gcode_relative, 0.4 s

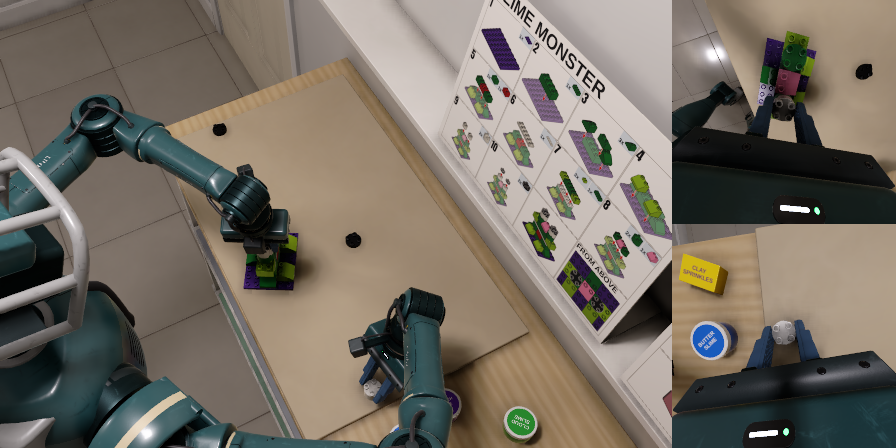R 377 -307 32, -41 11 -91, 27 96 0, 30. L 435 -6 120, 17 13 -98, 61 -79 0, 30. Base. Camera 2 -597 1242, 41 38 -83, 65 -76 -4

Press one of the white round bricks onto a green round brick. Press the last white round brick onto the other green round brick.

T1 G91 G1 X0.0 Y0.0 Z0.0 A0.0 B0.0 C0.0 S18.0
T2 G91 G1 X0.1 Y0.0 Z3.0 A0.0 B0.0 C0.0 S43.9
